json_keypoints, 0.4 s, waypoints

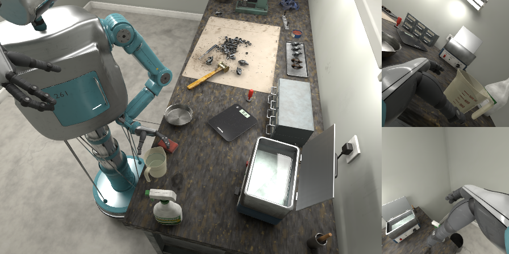R 372 -23 627, 26 71 -66, 94 -33 2, 96, tips 15 -12 123, 21 106 124, 4 106 125. L 307 189 73, 95 -25 -19, -26 -97 0, 96, tips 15 18 120, 21 -112 121, 4 -112 122. Camera 882 31 1006, -51 32 -80, 53 85 0
{"right": {"points": [341.1, -108.0, 706.0, 317.4, -3.9, 626.2, 427.0, -42.1, 628.2], "thumb": [15.0, -12.0, 123.1], "index": [21.2, 105.6, 124.3], "middle": [4.0, 106.3, 125.3]}, "left": {"points": [192.8, 219.5, 95.5, 291.6, 132.9, 72.9, 321.6, 245.0, 72.9], "thumb": [15.1, 18.2, 119.9], "index": [21.2, -112.0, 120.7], "middle": [4.1, -112.2, 121.7]}}

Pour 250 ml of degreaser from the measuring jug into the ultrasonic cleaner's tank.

{"right": {"points": [341.7, -107.2, 705.9, 318.1, -3.0, 626.2, 427.6, -41.2, 628.2]}, "left": {"points": [221.1, 175.0, 75.1, 338.8, 116.7, 52.9, 339.1, 232.7, 53.0], "thumb": [15.1, 18.3, 120.0], "index": [21.5, -111.6, 120.9], "middle": [4.1, -111.9, 121.7]}}
